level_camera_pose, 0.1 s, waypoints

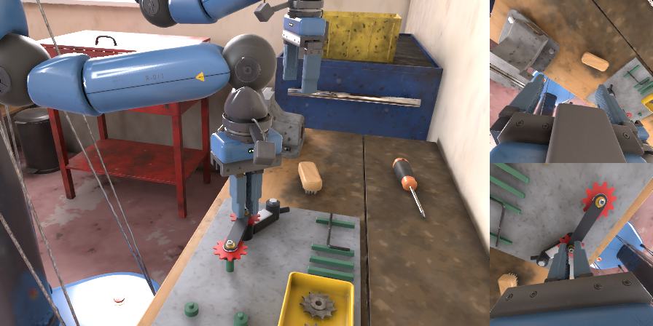R 6 336 523, 0 100 0, -91 0 -42, 13. L 113 200 783, 0 100 0, 25 0 -97, 94. Base. Camera 1202, 1 45 90, 100 -2 0
R502584381500600500409500458013 L528550446500600500525500403094 B500500500

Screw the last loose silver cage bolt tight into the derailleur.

R502584381500600500460500408013
